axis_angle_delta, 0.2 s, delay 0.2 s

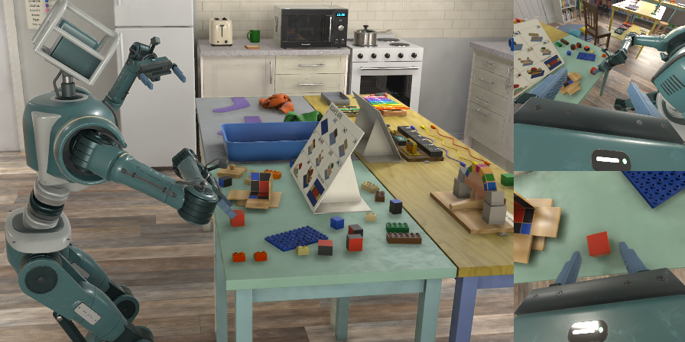R 456 -142 52, 62 -11 -78, -19 -98 -1, 69. L 372 236 378, 21 -91 -36, -98 -19 -9, 110. Base. Camera -156 -1854 797, 36 88 -32, 93 -38 1

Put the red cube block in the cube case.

right position: 1.3 -0.2 -1.8; rotation: 0.29 -0.41 0.87 0.1; gripper: 5.6
left position: 0.0 0.0 0.0
base: 0.0 0.0 0.0
